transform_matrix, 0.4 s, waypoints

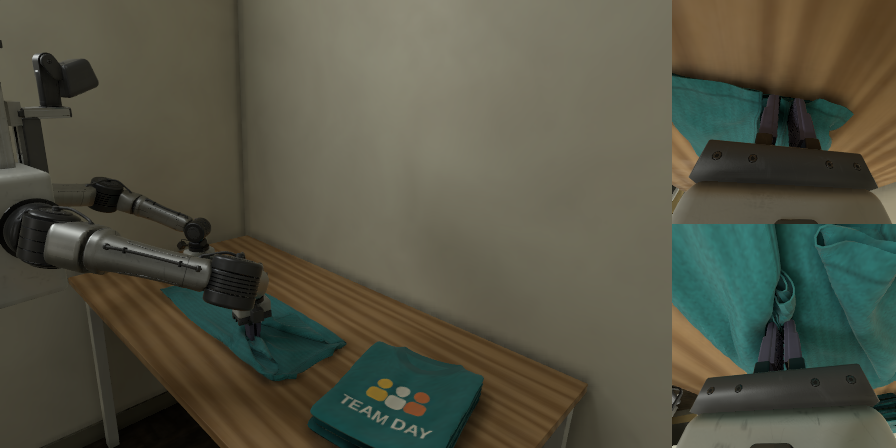R 466 -333 20, 3 0 -100, 95 -30 3, 6. L 590 88 27, 0 0 -100, 99 -13 0, 16. Base. Camera -271 -1211 690, 75 60 -29, 63 -77 3
right matrix: 0.304 0.952 0.032 0.466 0.953 -0.304 -0.003 -0.333 0.007 0.031 -0.999 0.020; gripper: 0.006
left matrix: 0.130 0.991 -0.002 0.590 0.991 -0.130 0.002 0.088 0.001 -0.003 -1.000 0.027; gripper: 0.016
base: 0.000 0.000 0.000

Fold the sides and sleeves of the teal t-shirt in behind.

right matrix: 0.305 0.952 0.028 0.464 0.952 -0.305 -0.007 -0.332 0.002 0.029 -1.000 0.016; gripper: 0.005
left matrix: 0.130 0.991 -0.003 0.590 0.991 -0.130 0.003 0.081 0.002 -0.003 -1.000 0.071
